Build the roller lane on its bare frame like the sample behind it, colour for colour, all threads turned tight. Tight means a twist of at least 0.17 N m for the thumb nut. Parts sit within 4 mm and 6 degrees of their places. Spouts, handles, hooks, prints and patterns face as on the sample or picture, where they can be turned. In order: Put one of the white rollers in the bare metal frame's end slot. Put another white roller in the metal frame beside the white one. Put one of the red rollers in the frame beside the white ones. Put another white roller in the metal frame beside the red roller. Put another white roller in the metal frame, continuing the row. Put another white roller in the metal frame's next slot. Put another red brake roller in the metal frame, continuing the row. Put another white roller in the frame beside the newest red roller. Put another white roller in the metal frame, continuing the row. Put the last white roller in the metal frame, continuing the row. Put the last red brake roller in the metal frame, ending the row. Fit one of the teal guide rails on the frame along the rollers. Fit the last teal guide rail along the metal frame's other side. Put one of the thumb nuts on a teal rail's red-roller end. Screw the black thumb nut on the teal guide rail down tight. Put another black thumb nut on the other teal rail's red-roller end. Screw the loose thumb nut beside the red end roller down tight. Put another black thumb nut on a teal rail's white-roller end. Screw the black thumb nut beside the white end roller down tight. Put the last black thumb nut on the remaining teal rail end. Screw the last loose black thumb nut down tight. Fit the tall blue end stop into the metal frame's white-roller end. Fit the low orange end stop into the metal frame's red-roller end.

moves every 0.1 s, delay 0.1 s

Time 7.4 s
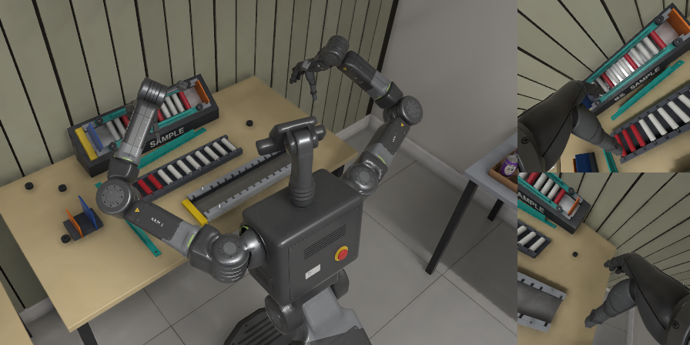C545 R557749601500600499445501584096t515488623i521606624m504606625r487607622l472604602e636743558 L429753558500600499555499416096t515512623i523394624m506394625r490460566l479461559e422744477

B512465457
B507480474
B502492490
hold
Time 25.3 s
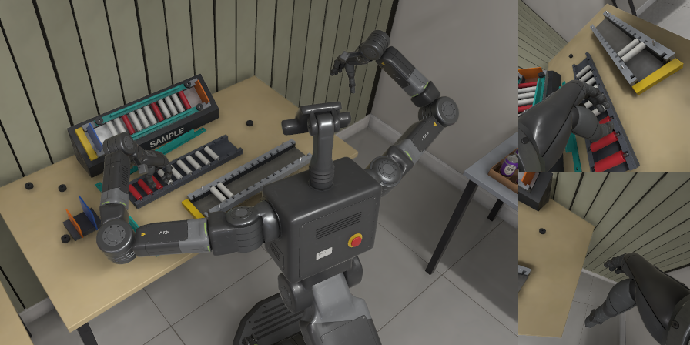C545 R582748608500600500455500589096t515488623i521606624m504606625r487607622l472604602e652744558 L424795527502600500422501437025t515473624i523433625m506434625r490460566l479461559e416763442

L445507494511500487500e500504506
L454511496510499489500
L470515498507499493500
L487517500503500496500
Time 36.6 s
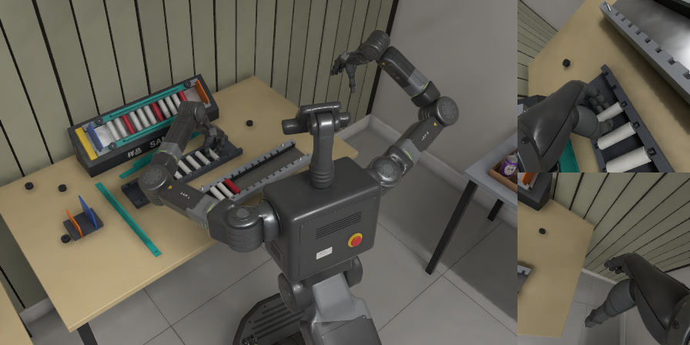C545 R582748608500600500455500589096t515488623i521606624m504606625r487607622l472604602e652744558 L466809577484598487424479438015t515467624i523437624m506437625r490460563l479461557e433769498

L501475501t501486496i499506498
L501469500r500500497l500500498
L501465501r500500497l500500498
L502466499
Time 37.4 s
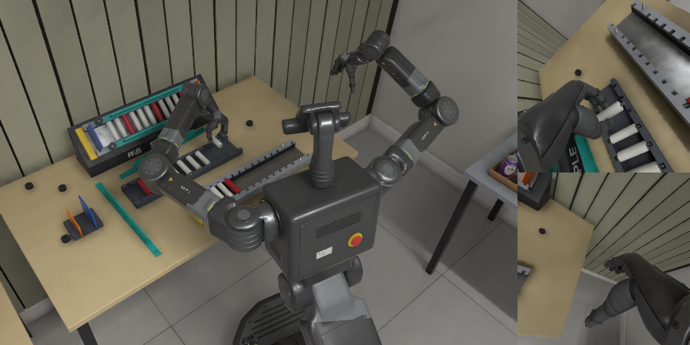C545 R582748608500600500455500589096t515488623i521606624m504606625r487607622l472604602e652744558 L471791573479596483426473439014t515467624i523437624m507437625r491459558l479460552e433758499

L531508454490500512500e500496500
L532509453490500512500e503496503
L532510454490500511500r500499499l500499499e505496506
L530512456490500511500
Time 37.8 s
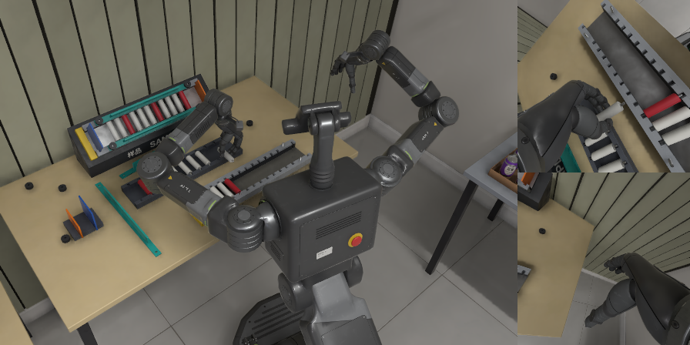C545 R582748608500600500455500589096t515488623i521606624m504606625r487607622l472604602e652743558 L481793557465590473431456443014t515467624i523437624m507437625r490459557l478459551e433757499

L527515460491500510500
L522517467493500508500
L514518479496500505500
L507516489498500502500
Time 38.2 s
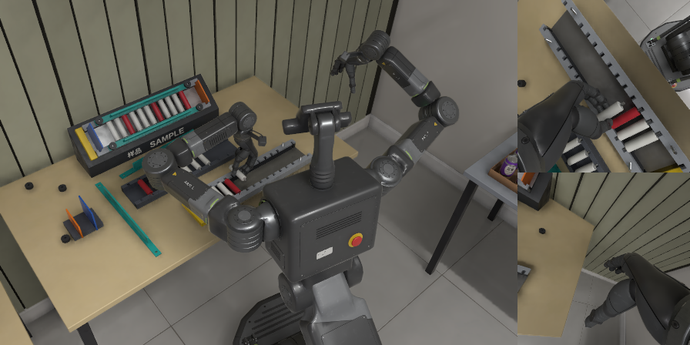C545 R582748608500600500455500589096t515488623i521606624m504606625r487607622l472604602e652743558 L493800540453580463438440449014t515467624i523437624m507437625r490458556l478458551e437758504

L501510496
hold
hold
L500499499
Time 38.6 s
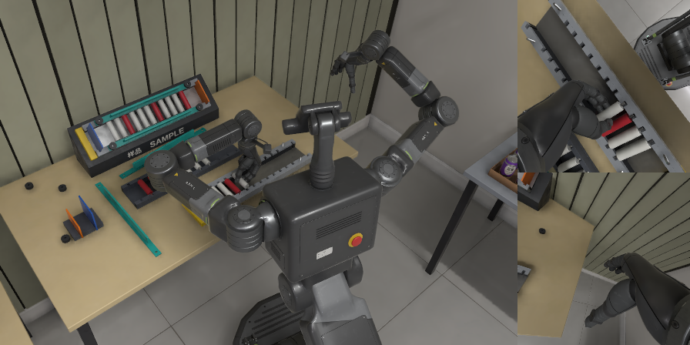C545 R582748608500600500455500589096t515488623i521606624m504606625r487607622l472604602e652743558 L493803539452579462439439450014t515467624i523437624m507437625r490458556l478458551e437760504

hold
L499501499t500487496m499507497r500499500
L498504499499501499500
L498506499
L498507499
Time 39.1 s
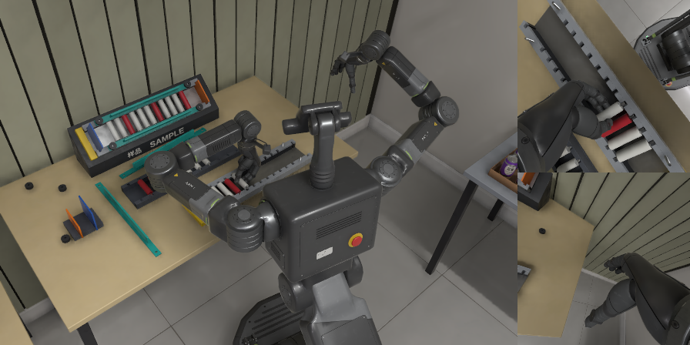C545 R582748608500600500455500589096t515488623i521606624m504606625r487607622l472604602e652743558 L493805539452579462438439451014t515467624i523437624m506437625r490457556l478458551e437760503

L499505499t500493498i500503499m500504499
Lt501500500i501500500m501500500
Lt500501500i500499500m500499500
Lt500501500i500498500m500498500
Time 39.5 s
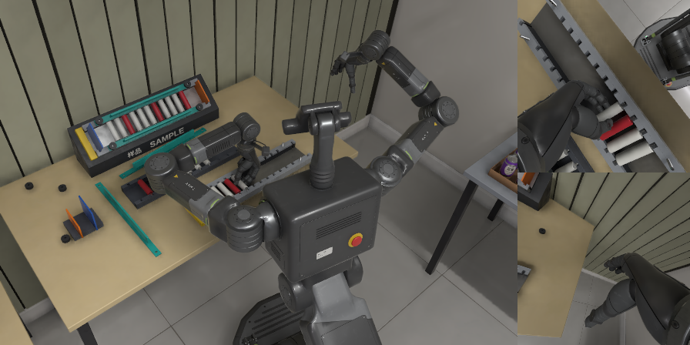C545 R582748608500600500455500589096t515488623i521606624m504606625r487607622l472604602e652743558 L493807539452579461438439451016t515468624i524436625m506437625r490457556l478458551e437761503

Lt500502500
Lt500501500
L501496500t500501500m500499500
L505491503i500502500
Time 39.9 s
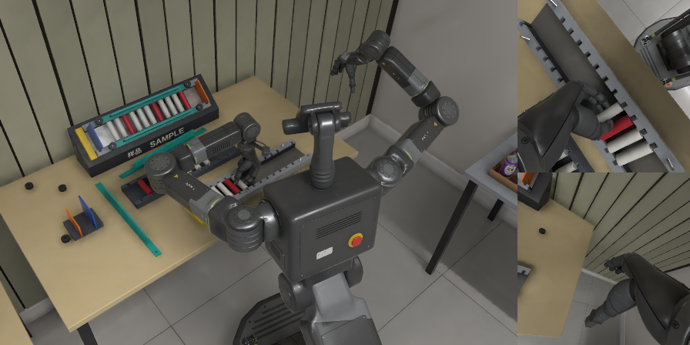C545 R582748608500600500455500589096t515488623i521606624m504606625r487607622l472604602e652743558 L493806539452579461438439451019t515469624i523435624m506435625r490457556l478458551e437761503

L504482507501500499500t500501500
L498474512502500497500t500503500i500500501m500499500r500500503l500501501
L485474519504500494500i500498500r500501504l501502505
L469482528507499491500i500498500r500502507l500502504
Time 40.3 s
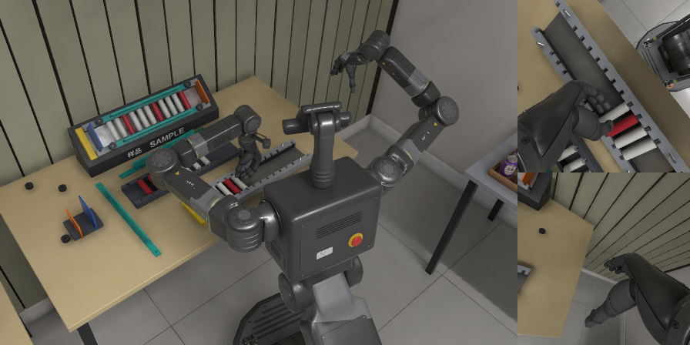C545 R582748608500600500455500589096t515488623i521606624m504606625r487607622l472604602e652743558 L494799543454581463436441450021t515471624i523436625m506434625r490457558l478459551e438759505

L458491535510499489500i500498500l501501506e483502480
L453496537511499488500r500500503e484505480
L454498537511500488500r500500502l501500504e488507484
L455499536510500488500m500499500r500500502l500500502
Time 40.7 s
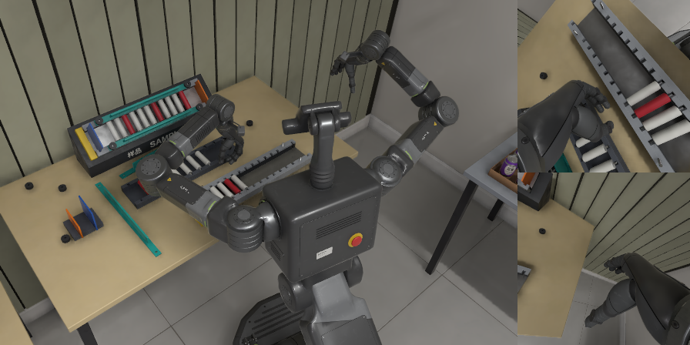C545 R582748608500600500455500589096t515488623i521606624m504606625r487607622l472604602e652743558 L478796557468591473429458443024t515472624i523434625m506434625r490459564l479461558e432759498

L457502534510500489500
L461507530509500490500r500501501
L469512521507500492500r500501501
L481515510505500496500
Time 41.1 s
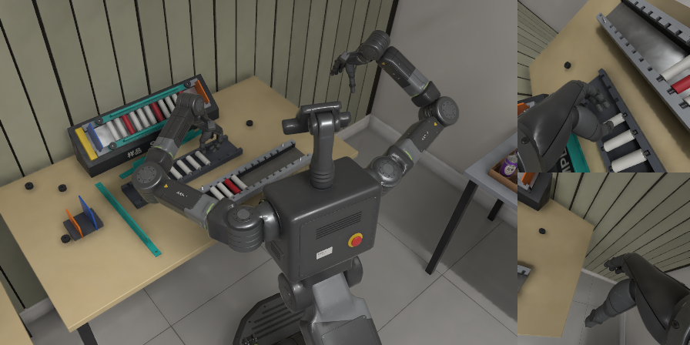C545 R582748608500600500455500589096t515488623i521606624m504606625r487607622l472604602e652743558 L462799571483597485424477439024t515472624i523434625m506433625r490460566l479461559e430764494

L491512502
L497507499501500500500
hold
L500499499
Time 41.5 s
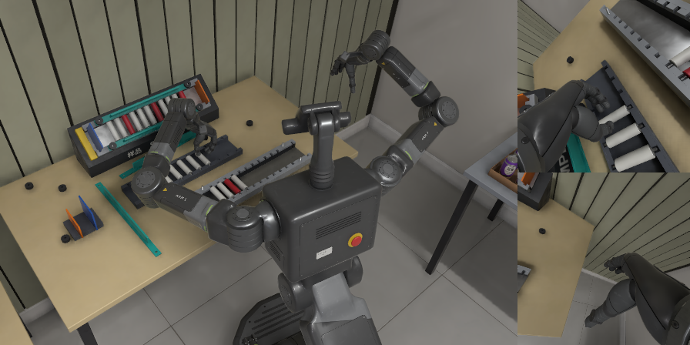C545 R582748608500600500455500589096t515488623i521606624m504606625r487607622l472604602e652743558 L459803572484598487424479438024t515472624i523434625m506433625r490460566l479461559e429766493

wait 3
L500505497500499500500
L499511496
L498516495
L497514496
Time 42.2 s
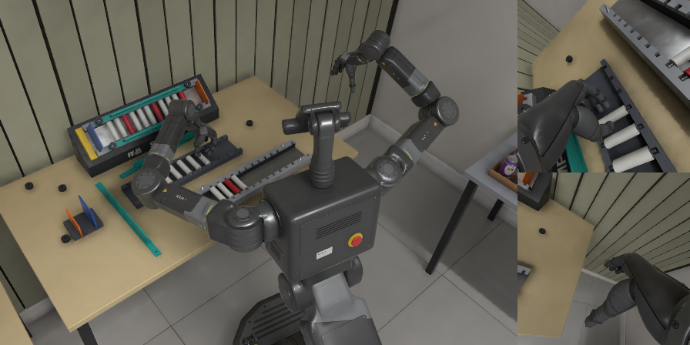C545 R582748608500600500455500589096t515488623i521606624m504606625r487607622l472604602e652743558 L459805572484598487425479438024t515472624i523434625m506433625r490460566l479461559e429768492

L498509497
hold
hold
Lt500499500i500501500m500502500
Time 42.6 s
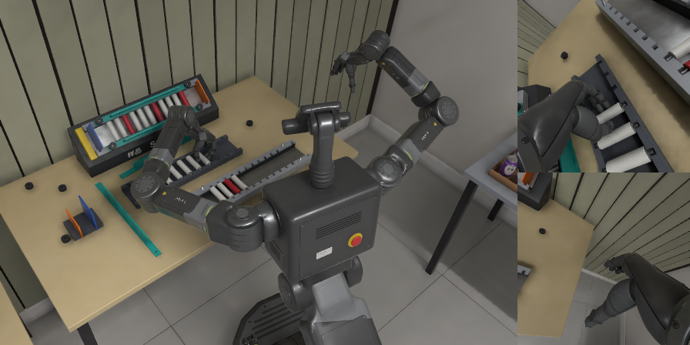C545 R582748608500600500455500589096t515488623i521606624m504606625r487607622l472604602e652743558 L459809571484598486424479438024t515472624i523434625m506433625r490460566l479461559e429770491

Lt500497500i500504500m500504500
Lm500504500
Lt500497500i500504500m500504500
Lt500499500i500499500m500501500
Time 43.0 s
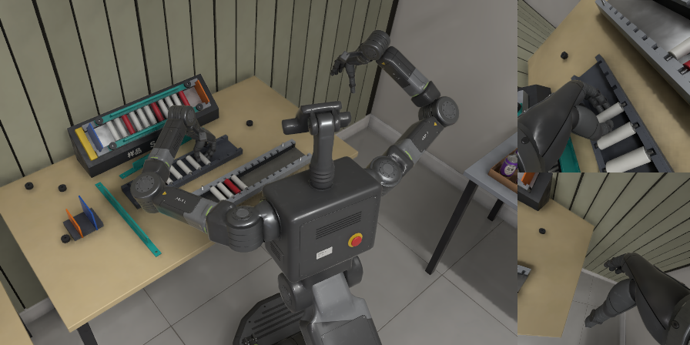C545 R582748608500600500455500589096t515488623i521606624m504606625r487607622l472604602e652743558 L459809571484598487425479438018t515470624i523437625m506436625r490460566l479461559e429770491

Lt501494499i500502500m500503499r500500499l500500499
Lt501487496i499505498m500505497r500500497l500500497
Lt501485495i499507498m500507497l501500497
L500498499t501485495i499508497m499508497r500500497
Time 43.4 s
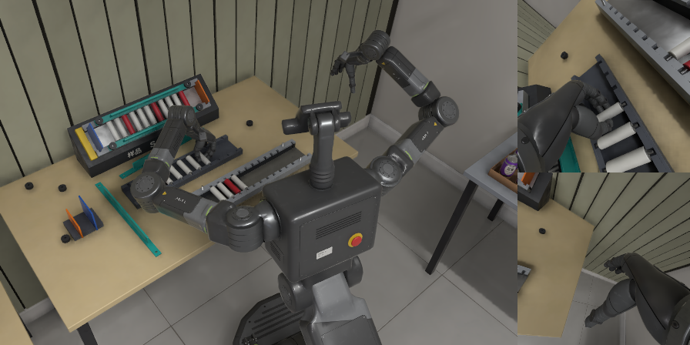C545 R582748608500600500455500589096t515488623i521606624m504606625r487607622l472604602e652743558 L459809571484598487425479438015t515468623i523438625m507438624r490460564l479461557e429770491

L500492499i499507498r500500497l501499498
L501484500l500500498
L501474501r500500497l500500498e500485504
L501468501r500500497l500500498
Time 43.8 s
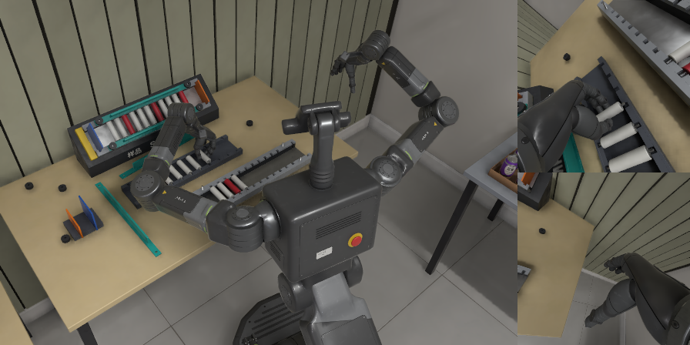C545 R582748608500600500455500589096t515488623i521606624m504606625r487607622l472604602e652743558 L459805571484598487425479438014t515467623i523438625m506438625r490460561l479460555e429769491

L501464501
L503466499500501501500t501486496r500499498l500499498
L513475491498501503500
L526486482495500506500
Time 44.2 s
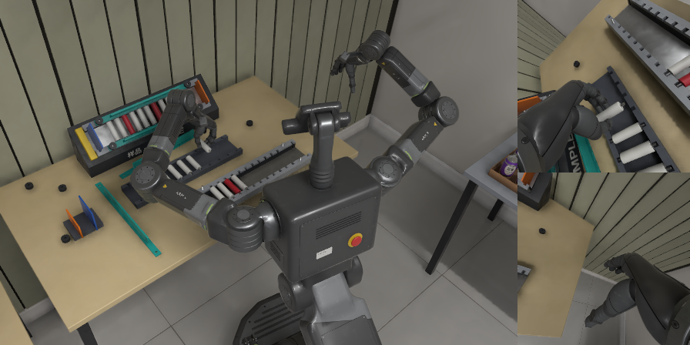C545 R582748608500600500455500589096t515488623i521606624m504606625r487607622l472604602e652744558 L460793572483598487424479438014t515467623i523438625m506438625r490460558l479460552e429762494

L538497474492500509500r499499499l500499499
L544504470491500511500
L546508468491500512500e509492513
L547509467491500512500r500499499e513492517
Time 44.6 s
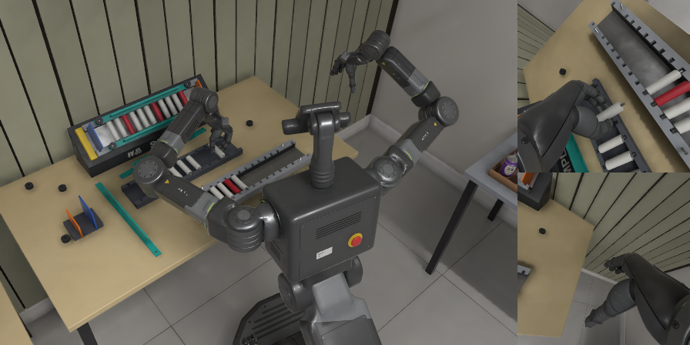C545 R582748608500600500455500589096t515488623i521606624m504606625r487607622l472604602e652744558 L474792562471593477428463441014t515467624i523438625m506438625r490459557l478458551e431759496

L546510467490500511500e516493520
L545511468491500510500
L540515471492499510500
L533516475493499508500
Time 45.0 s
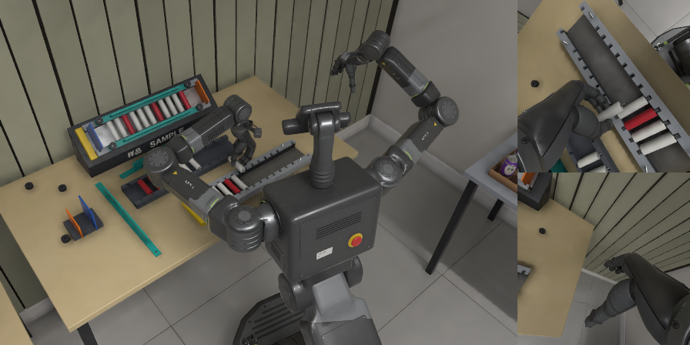C545 R582748608500600500455500589096t515488623i521606624m504606625r487607622l472604602e652744558 L492796549457584466435446447014t515467624i523438625m506438625r490458556l478458551e437756503

L521518484495500505500
L510517492
L502510497
L500504498
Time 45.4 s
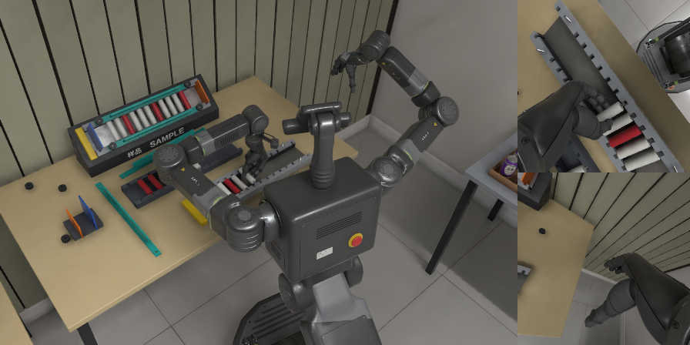C545 R582748608500600500455500589096t515488623i521606624m504606625r487607622l472604602e652744558 L499803543452579461439438450014t515467624i523438625m506438625r490458556l478458551e442759509

hold
L500499499
hold
L499500499
L498503499499500500500
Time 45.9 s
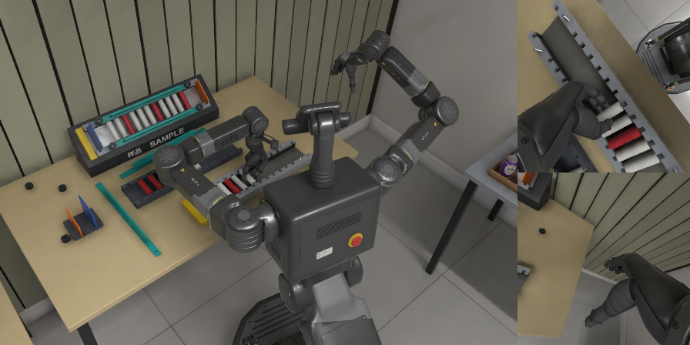C545 R582748608500600500455500589096t515488623i521606624m504606625r487607622l472604602e652744558 L499803543452579461439439450014t515467624i523438625m506438625r490458556l478458551e442759509

L497506499
L498507499499500499500
L499506499t500493498i500504499m500504499
Lt501500500i500501500m500501500
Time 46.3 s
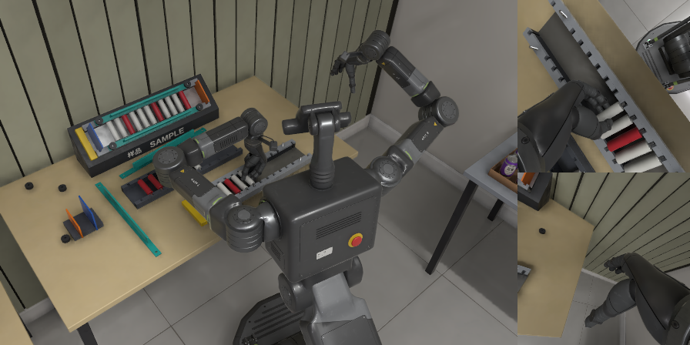C545 R582748608500600500455500589096t515488623i521606624m504606625r487607622l472604602e652744558 L499806543453579460438439451015t515468624i523438625m506438625r490458556l478458551e442761508

Lt500501500i500499500m500499500
Lt500501500i500498500m500498500
Lt500502500i500498500m500498500
Li500498500
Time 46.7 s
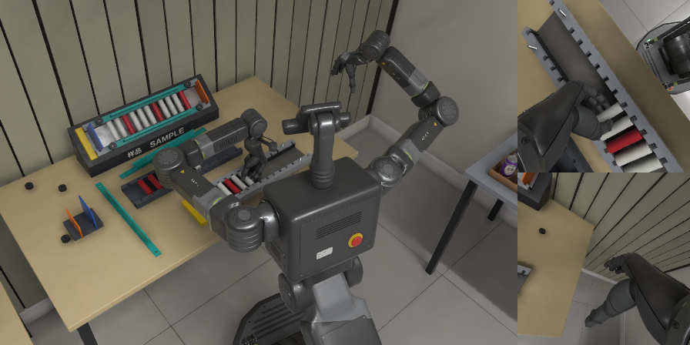C545 R582748608500600500455500589096t515488623i521606624m504606625r487607622l472604602e652744558 L499806544453579460438439451019t515469624i523436625m506436625r490458556l478458551e442761508

Li500499500m500498500
hold
L501496500
L504491502t500502500m500499500
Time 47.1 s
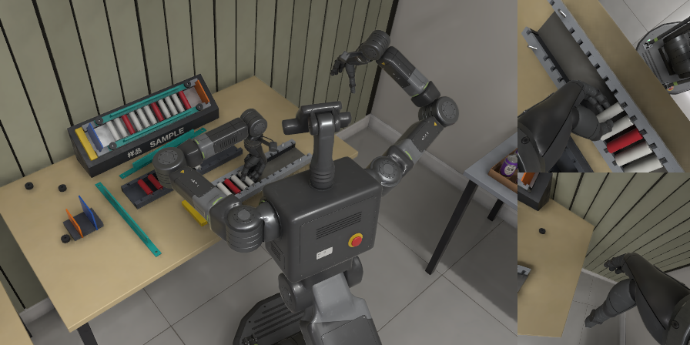C545 R582748608500600500455500589096t515488623i521606624m504606625r487607622l472604602e652744558 L499806544453579460438439451020t515470624i523435625m506435625r490458556l478458551e442761508

L504483505501500500500m500499500r500501501l500501501
L500475508502500499500r500501502l500502504
L486474511503500496500t500501500i500499500r500501506l500501503
L468482515506500493500l501501505
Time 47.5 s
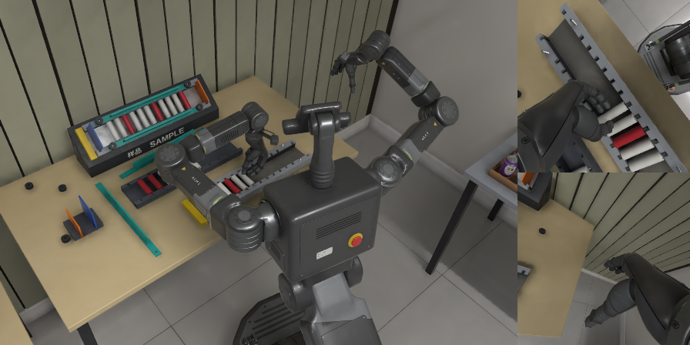C545 R582748608500600500455500589096t515488623i521606624m504606625r487607622l472604602e652744558 L500799546454580462438440450023t515472624i523435625m506434625r490459558l478460553e443758510

L453490518508500491500l501501504
L448496519509500490500r500500502l501501504e473505469
L447497519509500490500r500500502l500500502e476505470
L448498520509500490500t500501501r500500502l500500502e480507472
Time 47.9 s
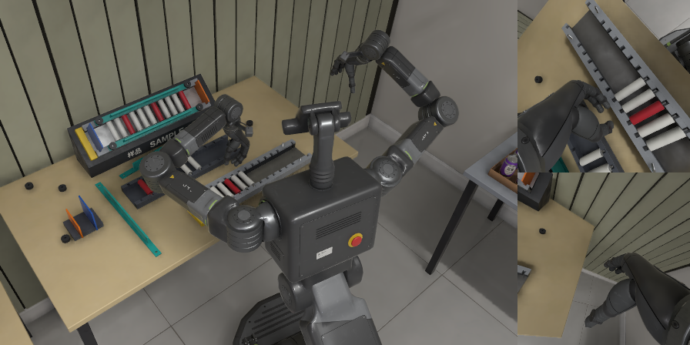C545 R582748608500600500455500589096t515488623i521606624m504606625r487607622l472604602e652743558 L483796554464588470431453445023t515472624i523434625m506434625r490459563l479461558e434758501

L448499520509500490500r500500502e483509475
L448500519509500490500r500500502
L451504517508500491500
L457508514507500492500
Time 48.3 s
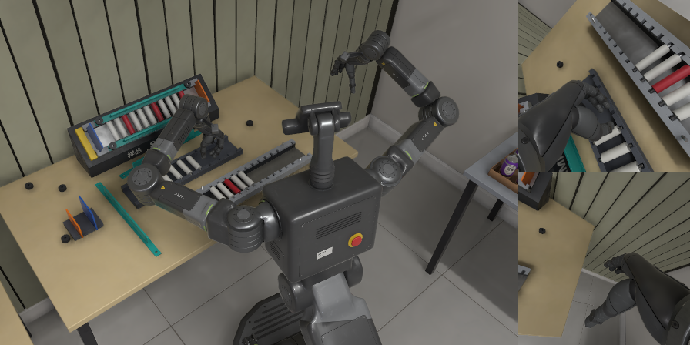C545 R582748608500600500455500589096t515488623i521606624m504606625r487607622l472604602e652744558 L463797562477595481426470440024t515473625i523434625m506434625r490459566l478461560e427761491

L468512509505499494500
L481514503503499497500
L492511499502500499500
L498505498
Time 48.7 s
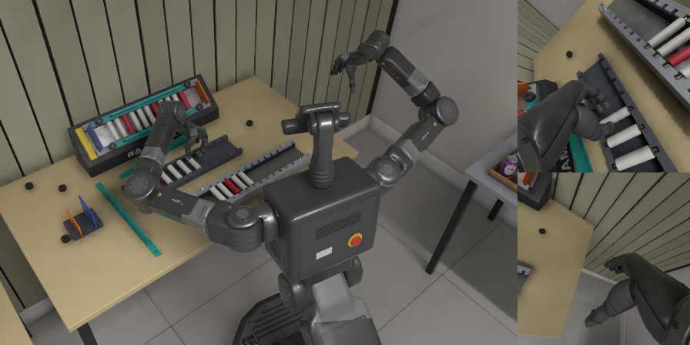C545 R582748608500600500455500589096t515488623i521606624m504606625r487607622l472604602e652744558 L452802566484598486425479438024t515473625i523434625m506434625r490459566l479461560e425765487

hold
L500500499
hold
L500501499
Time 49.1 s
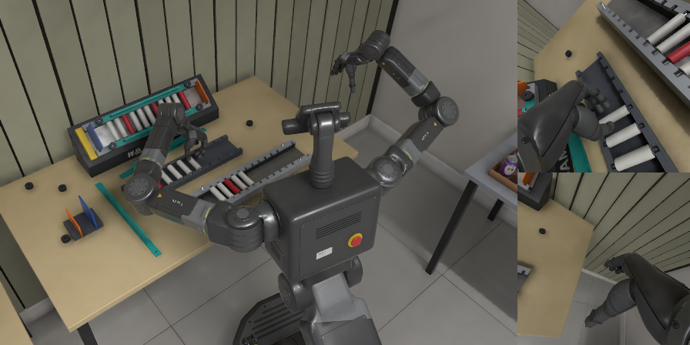C545 R582748608500600500455500589096t515488623i521606624m504606625r487607622l472604602e652744558 L451803566484598487424480438024t515473625i523434625m506434625r490459566l479461560e425766486

L500505498
L500511496
L499515496
L498515496
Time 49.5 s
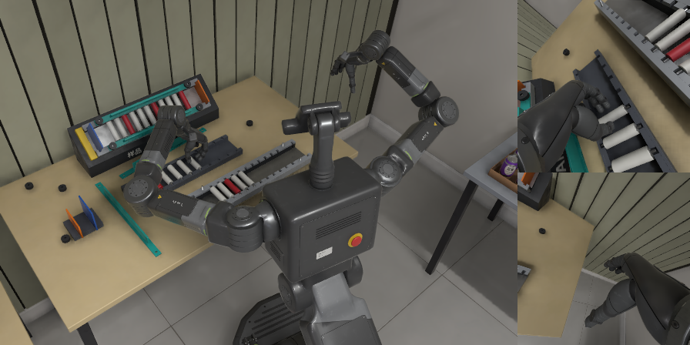C545 R582748608500600500455500589096t515488623i521606624m504606625r487607622l472604602e652744558 L451807565484598487424480438024t515473625i523434625m506434625r490459566l479461560e425768485

L498510497
L499503498500500501500
hold
Lt500496500i500502500m501502500
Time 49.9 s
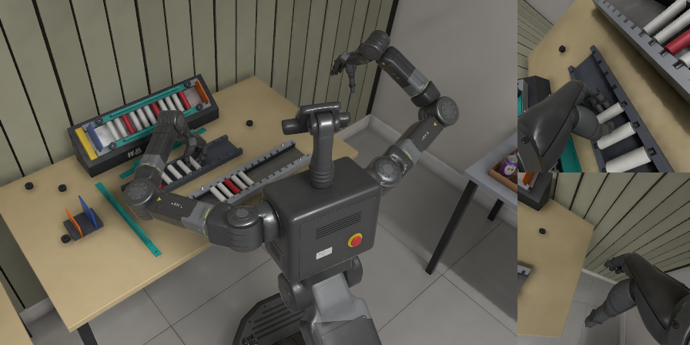C545 R582748608500600500455500589096t515488623i521606624m504606625r487607622l472604602e652744558 L451809565484598487425479438024t515473625i523434625m506434625r490459566l479461560e425770484

Lt500495500i500504500m501504500
Lt500495500m500504500
Lt500497499i500501500m500501500
Lt501491498i500503499m500503499r500500499l500500498
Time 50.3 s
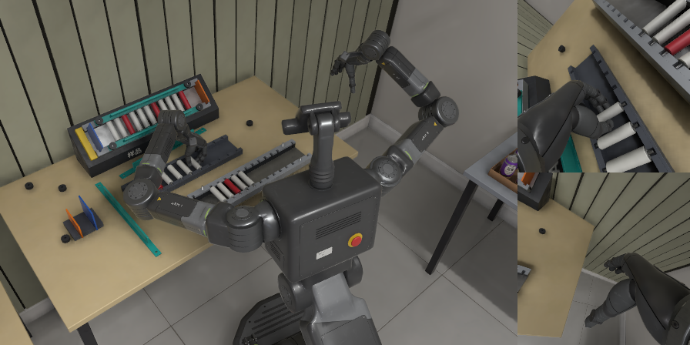C545 R582748608500600500455500589096t515488623i521606624m504606625r487607622l472604602e652744558 L451809565483598487425479438017t515469625i523437625m506437625r490459566l479461560e425769484

Lt501485495i499506498m500506497r500500497l501500497
L500498499t502483495i499507498m499508497
L500491500i499507498r500500497l501499497
L501482501i499508498r500500497
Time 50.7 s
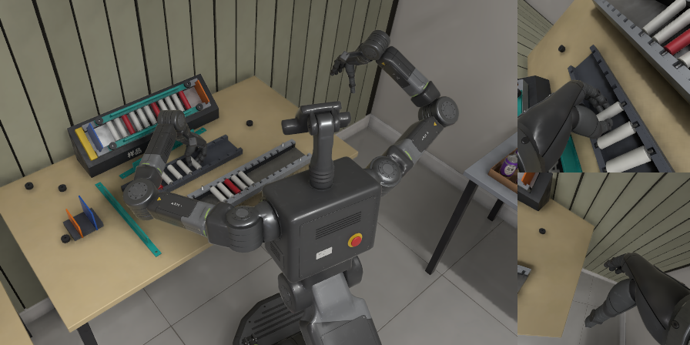C545 R582748608500600500455500589096t515488623i521606624m504606625r487607622l472604602e652744558 L451809565483598487425479438014t515467624i523438625m506437625r490459563l479461557e425769484

L501471501l500500498
L501466500t501486495r500500497l500500498e501482506
L501461501t501487496i499507498l500500498
L504463500499500500500t501488496i499506498m500506498r500499497l500499498
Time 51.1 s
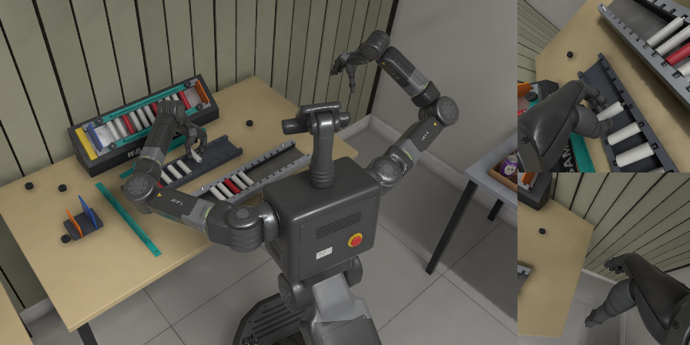C545 R582748608500600500455500589096t515488623i521606624m504606625r487607622l472604602e652744558 L451798566483598487425479438014t515467624i523438625m506438625r490459560l479460554e425765486

L521476494497500503500t501489497r500499497l500499498
L540491487494500507500m500505498l500499498
L554503482492500510500t501490497i500505499r500499498
L558507481491500511500l500499499
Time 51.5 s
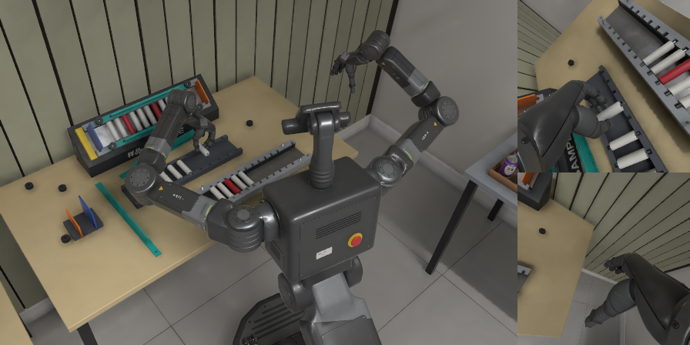C545 R582748608500600500455500589096t515488623i521606624m504606625r487607622l472604602e652743558 L464791562476595480427469440015t515467624i523438625m506438625r490458557l478459551e428759491

L558508481491500511500r499499499e518491527
L558508481491500511500t500490497r499499499
L559509480491500511500t500491497m500504498
L558510481491500510500t500492498i499504499
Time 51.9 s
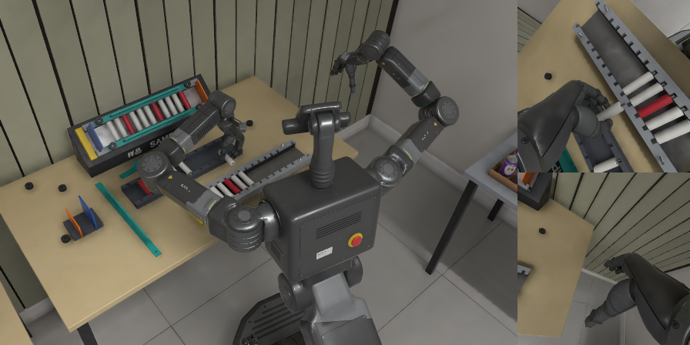C545 R582748608500600500455500589096t515488623i521606624m504606625r487607622l472604602e652743558 L484794555463588471432453444015t515467624i524438625m506437625r490457556l478458551e433757499

L552514483492500509500
L543516486494500507500t501491497i499504498
L528518490496500505500t501490497i499505498
L514518494
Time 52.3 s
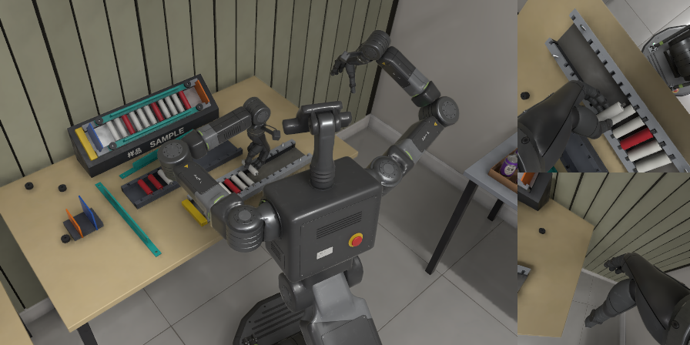C545 R582748608500600500455500589096t515488623i521606624m504606625r487607622l472604602e652743558 L503799549453580462438440449015t515467624i523438625m506437625r490457556l478458551e445756512

L504512497t501487496i499507498m500507498
Lt501485495m500508497
Li499508498
L500499499500500500500
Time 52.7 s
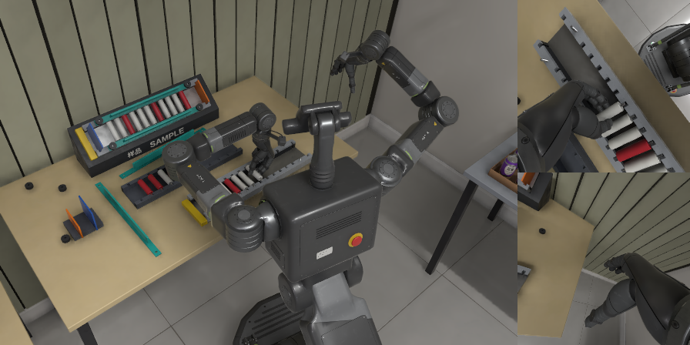C545 R582748608500600500455500589096t515488623i521606624m504606625r487607622l472604602e652743558 L505804548452579461439438450014t515467624i523438625m507438625r490457556l478458551e448759514

hold
L498500498
L497503497t502486496i499507498m499507497
L497506497
